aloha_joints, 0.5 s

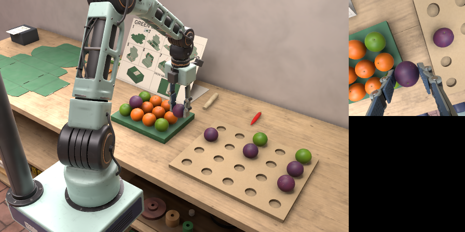R joints -23 32 -20 100 14 51 3, 525 65 122, -1 0 -100, -10 -100 0, 50. Torso joints 354. Base. Camera -402 -537 842, 69 46 -56, 56 -83 0
[-0.403, 0.558, -0.357, 1.740, 0.236, 0.894, 0.045, 0.36, 0.354, 0.000, 0.000, 0.000]

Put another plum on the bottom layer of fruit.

[-0.461, 0.703, -0.307, 1.433, 0.228, 1.045, 0.126, 0.34, 0.354, 0.000, 0.000, 0.000]
